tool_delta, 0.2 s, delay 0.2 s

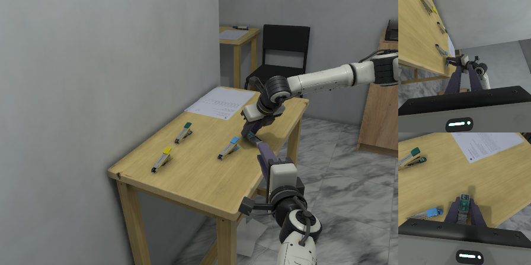R 146 567 998, -23 82 52, 91 0 41, 28. L 134 440 668, -8 0 100, 0 -100 0, 22. Camera 1343, -3 49 87, 100 5 0

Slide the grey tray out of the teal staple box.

R495501507499500502518 L500500500
